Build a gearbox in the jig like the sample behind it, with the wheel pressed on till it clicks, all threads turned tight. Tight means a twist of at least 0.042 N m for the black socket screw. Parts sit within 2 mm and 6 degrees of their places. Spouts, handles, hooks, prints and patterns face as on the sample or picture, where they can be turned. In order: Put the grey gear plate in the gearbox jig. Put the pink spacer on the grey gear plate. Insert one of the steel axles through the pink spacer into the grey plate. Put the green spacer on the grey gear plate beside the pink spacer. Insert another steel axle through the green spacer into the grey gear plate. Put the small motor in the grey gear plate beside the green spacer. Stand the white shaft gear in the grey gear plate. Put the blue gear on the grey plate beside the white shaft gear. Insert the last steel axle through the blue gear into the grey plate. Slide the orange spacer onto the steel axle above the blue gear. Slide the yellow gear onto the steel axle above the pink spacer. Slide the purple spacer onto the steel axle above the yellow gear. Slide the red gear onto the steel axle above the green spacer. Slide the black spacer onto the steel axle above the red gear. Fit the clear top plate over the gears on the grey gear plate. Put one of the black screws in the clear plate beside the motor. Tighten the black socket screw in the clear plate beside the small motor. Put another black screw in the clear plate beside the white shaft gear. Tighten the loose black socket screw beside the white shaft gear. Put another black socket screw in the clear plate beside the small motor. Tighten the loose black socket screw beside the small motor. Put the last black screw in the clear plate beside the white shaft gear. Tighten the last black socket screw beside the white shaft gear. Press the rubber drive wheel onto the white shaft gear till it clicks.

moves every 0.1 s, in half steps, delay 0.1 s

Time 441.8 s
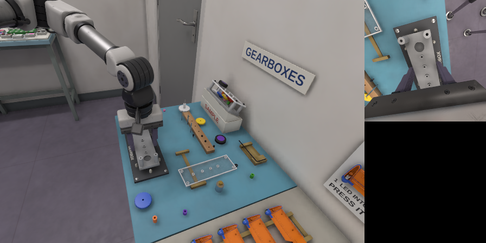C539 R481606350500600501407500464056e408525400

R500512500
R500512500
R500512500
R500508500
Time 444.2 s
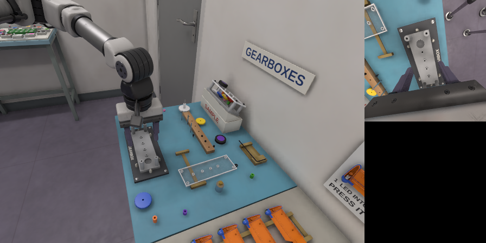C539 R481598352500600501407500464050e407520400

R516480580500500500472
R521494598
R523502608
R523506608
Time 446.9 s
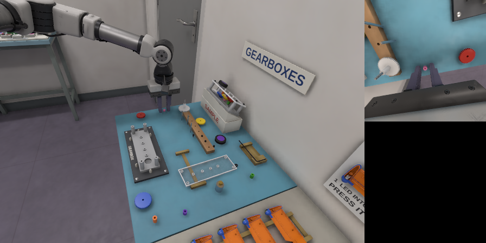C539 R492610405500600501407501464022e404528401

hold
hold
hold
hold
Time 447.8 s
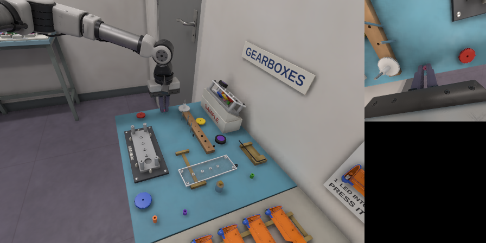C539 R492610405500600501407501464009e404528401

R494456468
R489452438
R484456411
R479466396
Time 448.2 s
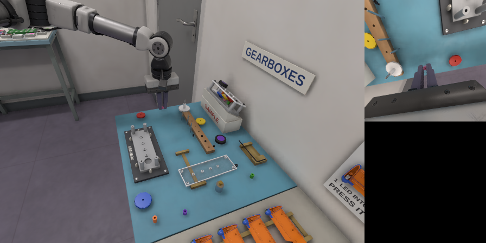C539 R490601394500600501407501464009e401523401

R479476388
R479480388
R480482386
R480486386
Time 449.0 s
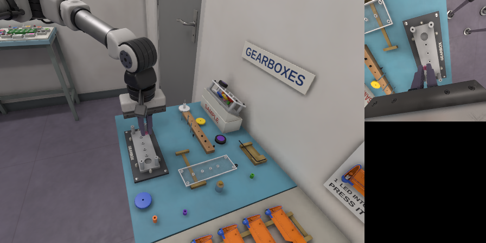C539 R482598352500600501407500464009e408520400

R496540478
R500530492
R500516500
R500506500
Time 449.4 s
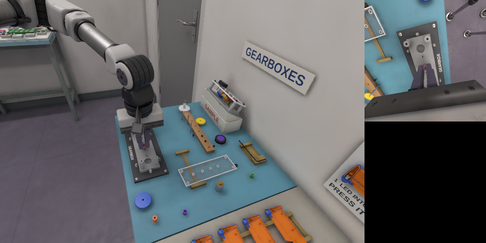C539 R481604349500600501407500464009e410524400

hold
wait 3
R501502501
R501504501
R500508500
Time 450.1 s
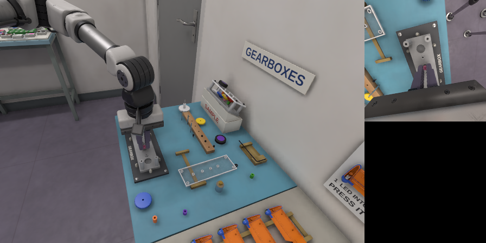C539 R481605349500600501407500464009e410524400

R500510500
R500508500
hold
R500500500
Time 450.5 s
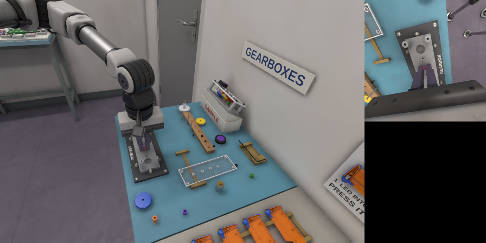C539 R481606349500600501407500464009e410525400

hold
hold
hold
hold
hold
R500500500500500500509
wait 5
R501488501
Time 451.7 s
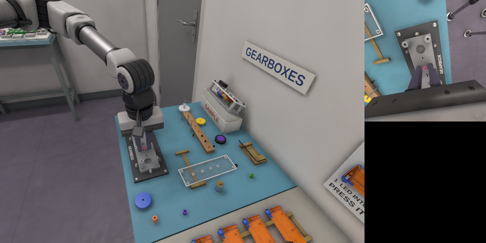C539 R481606349500600501407500464018e410525400

R506476503
R520464513
R537462528
R558466543
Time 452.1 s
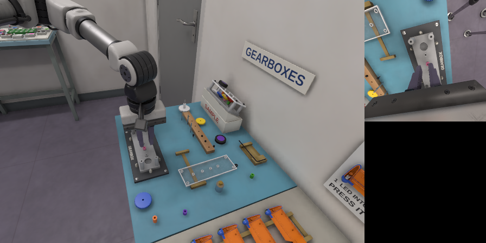C539 R485600351500600501407500464018e411521399

R576476554
R583484560
R585490562
R582494559
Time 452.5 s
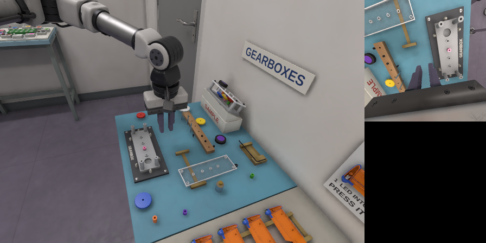C539 R501595363500600500407500464018e419521397

R579498556500500500500
R567500548
R552504538
R534508526
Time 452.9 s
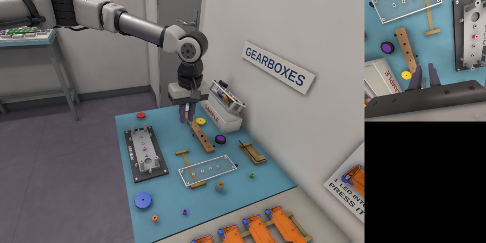C539 R515595373500600500407500464018e428522394

R519510515
hold
hold
R500500500
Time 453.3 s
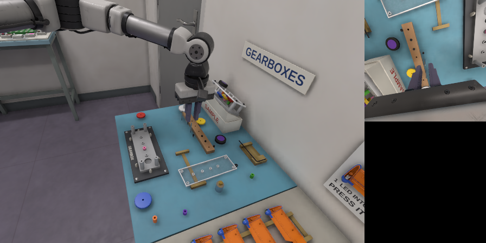C539 R517596375500600500407500464018e430523393

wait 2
R500510500
R501518499
R501526499
R501528501499500499500
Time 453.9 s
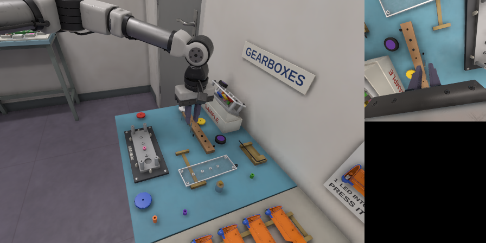C539 R518599375500600500407500464018e430525393

R500524500
R500516500
hold
hold
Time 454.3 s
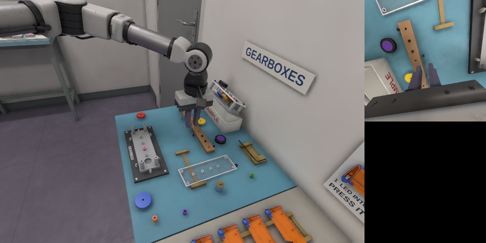C539 R518603375500600500407500464018e430527393

hold
R499500501500500500482
hold
R500500500
hold
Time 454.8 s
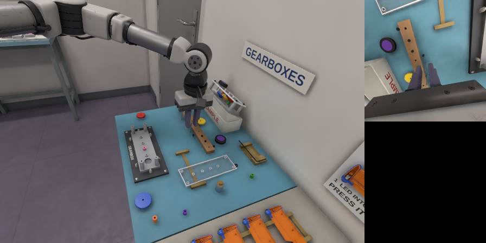C539 R518603375500600500407500464014e430527393

hold
hold
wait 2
R494486497
R485472489
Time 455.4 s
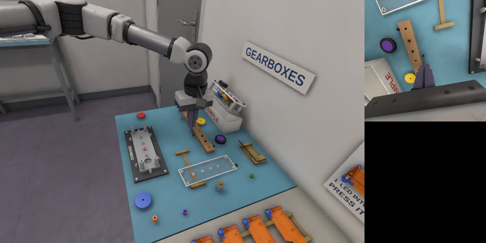C539 R518603375500600500407500464002e430526393

R461462472
R436464454
R417470442
R408480434e444488519
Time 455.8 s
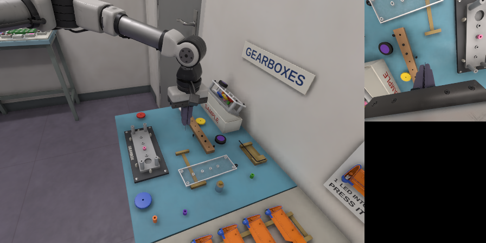C539 R508596368501600500407501464002e421521396

R405488432
R407494433
R418498441
R434502450
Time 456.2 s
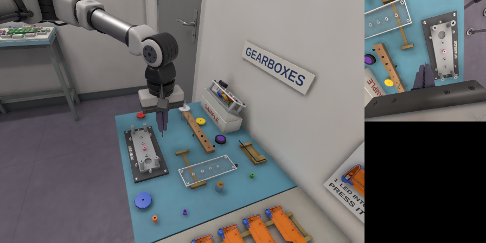C539 R490594355501600500407501464002e411519399

R456508468
R474510481
R488506492
hold
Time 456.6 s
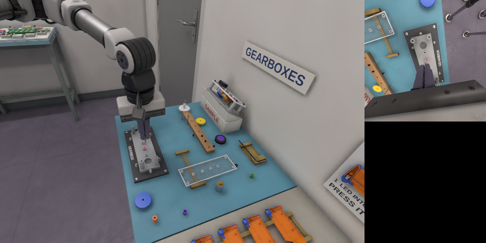C539 R482595349500600500407500464002e408519400

R500500500
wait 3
R500502500
R500506500
R500510500
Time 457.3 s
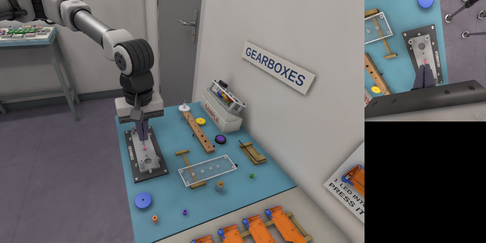C539 R481596349500600500407500464002e408519400

R500510500
R500512500
R500510500
R501508499
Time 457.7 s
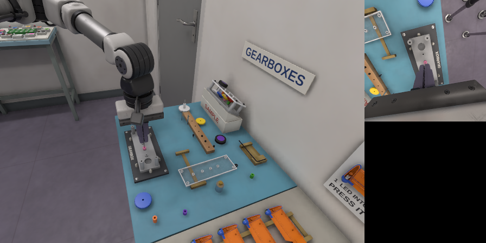C539 R481598349500600500407500464002e409520400

R501506499
R500508500
R500512500
R500514500
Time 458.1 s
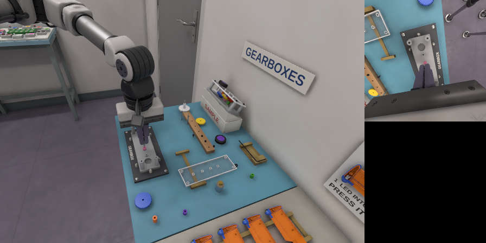C539 R481599349500600500407500464002e409521400

R500518500
R500518500500500500500
R500516500
hold
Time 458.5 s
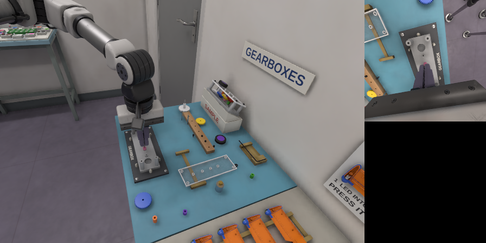C539 R481601349500600500407500464002e409522400

hold
R500506500
R500502500500500500511
hold
hold
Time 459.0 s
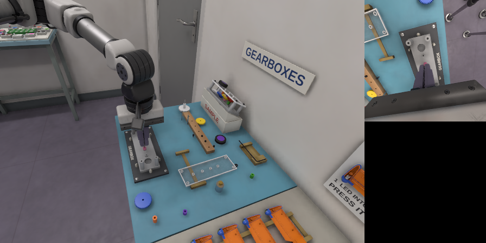C539 R481601349500600500407500464002e409522400

hold
hold
hold
hold
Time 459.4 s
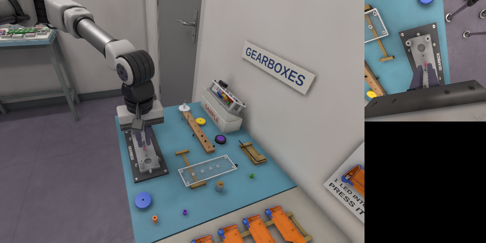C539 R481601349500600500407500464013e409522400

hold
R500484500
R500468500
R507456498
R522456493500500500509
R553466487
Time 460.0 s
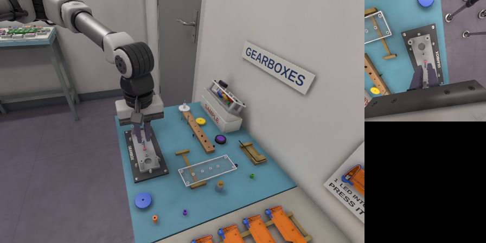C539 R482594348500600500407500464013e410518399

R583482481
R604500476
R611514474
R612520473
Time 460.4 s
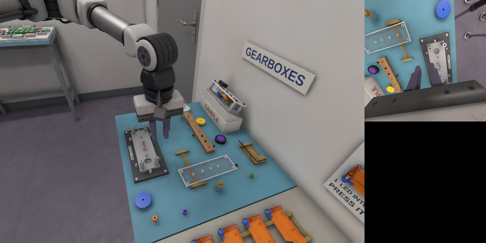C539 R500592344500600500407500464022e428519394

R612520473
R614520471
R615522473
R614522474
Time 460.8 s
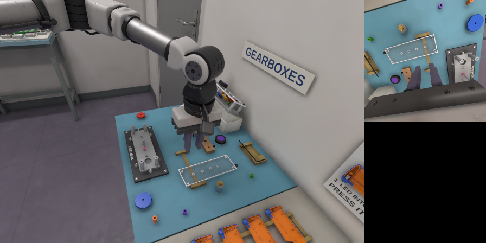C539 R523595339500600500407500464022e447523382

R614524474
R611522474
R608524474
R594524478
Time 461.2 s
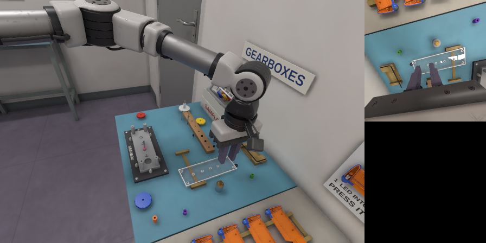C539 R545599333500600500407500464022e464528364

R576524483
R549520491
R528516496
R511512500
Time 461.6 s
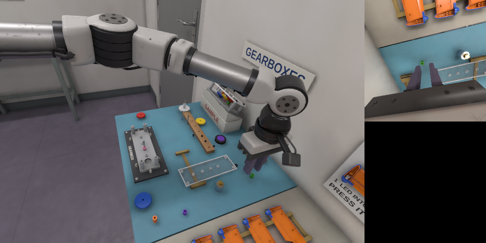C539 R559603330500600500407500464022e472531351

hold
R501500501
hold
hold
hold
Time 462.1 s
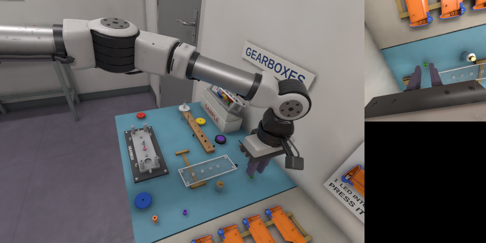C539 R560604330501600500407501464022e472532350

R500506500
R500514500
R500522500
R500524500
R500518500
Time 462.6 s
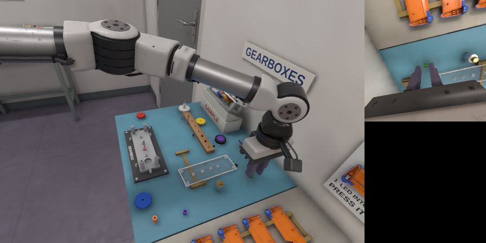C539 R560607330501600500407501464022e472534350

R500512500
R500506500
hold
hold
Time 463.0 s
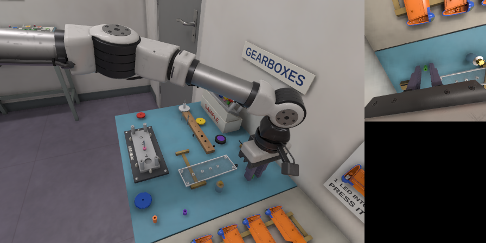C539 R560609330501600500407501464022e472535349

R500500500499500501486
hold
R500500500500500500500
hold
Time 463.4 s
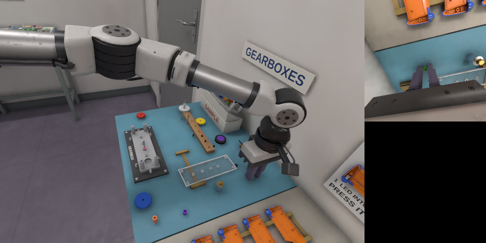C539 R560610330501600499407500464009e473535349

hold
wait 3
R494488500
R487474502
R461462507
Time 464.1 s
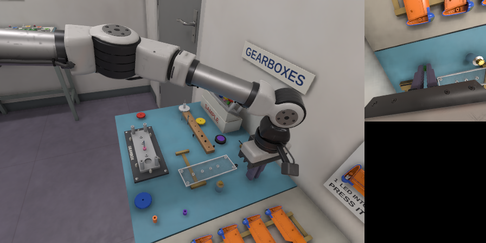C539 R559608330501600500407501464009e472533351

R434460513
R410464518
R397472517
R392480517e422484591
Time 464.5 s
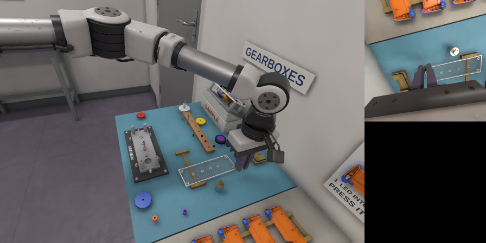C539 R545601333501600500407501464009e460527369

R392482517
R392484520
R392484520
R390486519
